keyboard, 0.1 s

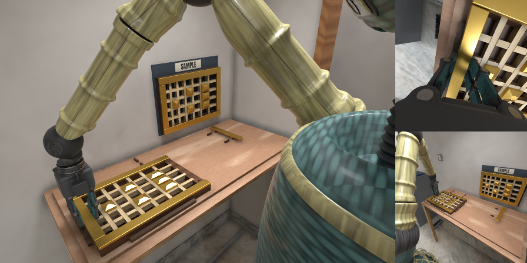R -335 477 519, 0 100 0, 75 0 66, 29. Camera 533, -1 41 91, 100 3 0

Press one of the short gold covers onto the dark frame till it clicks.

> f1 x29
